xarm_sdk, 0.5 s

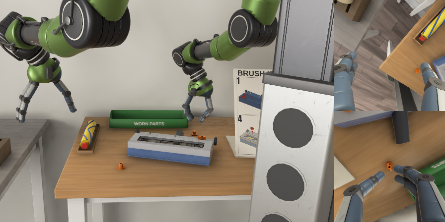R 431 -376 72, 9 2 -100, 92 38 9, 19, tips 0 -19 146, 12 17 147, -12 18 146. L 569 141 170, 0 0 -100, -18 -98 0, 126, tips 0 75 145, 12 -74 147, -12 -74 147. Base. Camera -311 638 474, 63 -72 -29, -75 -67 3
right.set_servo_cartesian([431.1, -376.1, 72.0, 174.9, 0.7, 112.1])
right.set_gripper_position(128)
right.move_thumb(0.0, -18.6, 145.5)
right.move_index(11.5, 17.4, 146.6)
right.move_middle(-11.5, 17.6, 146.5)
left.set_servo_cartesian([569.0, 141.3, 169.8, 179.7, 0.2, -10.3])
left.set_gripper_position(850)
left.move_thumb(0.0, 75.2, 145.4)
left.move_index(11.5, -74.1, 146.5)
left.move_middle(-11.5, -74.1, 146.5)
base.move(0.0, 0.0, 0.0)

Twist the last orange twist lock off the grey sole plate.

right.set_servo_cartesian([356.3, -304.4, 88.3, 171.7, -1.4, 50.7])
right.move_thumb(0.0, -18.1, 146.1)
right.move_index(11.5, 17.3, 146.6)
right.move_middle(-11.5, 17.5, 146.5)
left.set_servo_cartesian([568.6, 141.4, 170.1, 179.7, 0.1, -10.3])
